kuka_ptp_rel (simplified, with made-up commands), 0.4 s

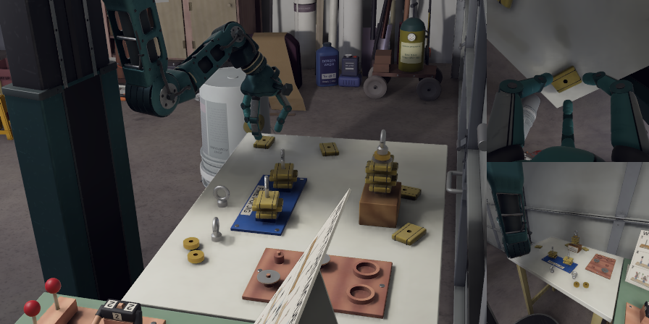R joints -83 1 108 -26 -79 -139, 169 345 45, 0 0 -100, -76 -65 0, 56, tips 0 -36 152, 31 18 152, -31 18 152. Torso joints 729. Base. Camera 904 -974 647, -47 78 -42, 87 50 -5

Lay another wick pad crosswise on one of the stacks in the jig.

PTP_REL {A1 -0.06, A2 -0.39, A3 -3.45, A4 -0.42, A5 3.41, A6 1.82}
GRIP(56.0)
